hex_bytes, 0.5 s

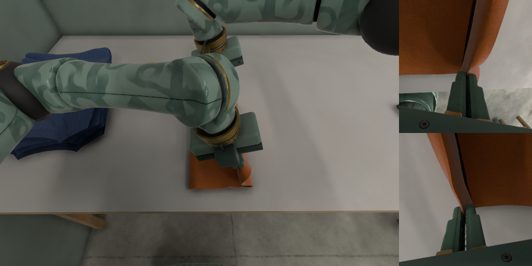R 73 330 385, 34 94 -1, -94 34 -1, 4. L 78 341 172, 37 93 1, 93 -37 0, 3. Base. Head 0 54. Camera 1228, 0 81 58, 100 0 0

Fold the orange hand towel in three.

817B1793D9FE80A813FB97FA5648EA5E88097F4FBC800800800800800
